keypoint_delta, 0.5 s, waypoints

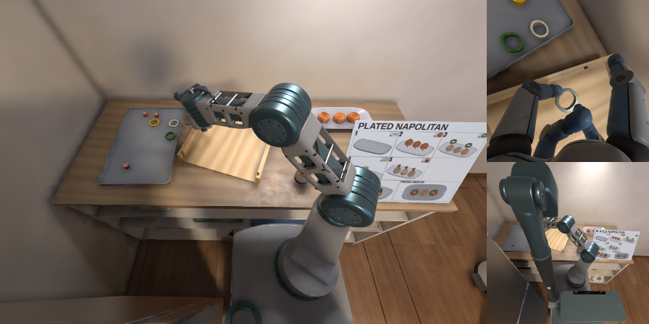R -160 603 576, -9 86 50, 98 0 17, 35, tips 0 -27 157, 100 0 155, 0 28 158, 24 0 99. Base. Head 0 58. Camera 699, 0 84 54, 100 0 0

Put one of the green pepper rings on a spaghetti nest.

R671504527557500517528500484t500511496i500500500m500482492r500500500 B500500500
